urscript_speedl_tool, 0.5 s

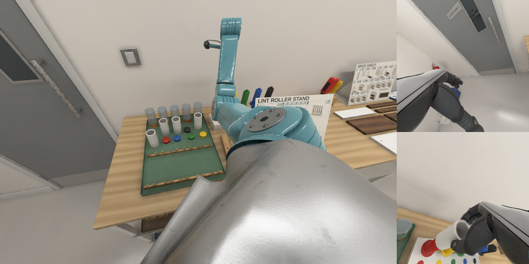R 128 277 691, 0 100 0, 26 0 96, 41, tips 15 19 124, 22 76 125, 4 75 125. L -536 89 -141, 0 100 0, 85 0 -53, 96, tips 15 12 123, 21 -106 124, 4 -106 125. Base. Head -58 46. Camera 618, 0 72 70, 100 0 0

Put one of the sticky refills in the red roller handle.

speedl(in_tool([-0.001, -0.003, 0.043, 0.00, 0.00, 0.00]), a=5) # right
rq_move(184) # right
set_thumb([0.000, 0.000, 0.000]) # right
set_index([0.000, 0.000, 0.000]) # right
set_middle([0.000, 0.000, 0.000]) # right
speedl(in_tool([0.000, 0.000, 0.000, 0.00, 0.00, 0.00]), a=5) # left
rq_move(0) # left
set_thumb([0.000, 0.000, 0.000]) # left
set_index([0.000, 0.000, 0.000]) # left
set_middle([0.000, 0.000, 0.000]) # left
set_base([0.000, 0.000, 0.000])
set_head([0.00, 0.00])
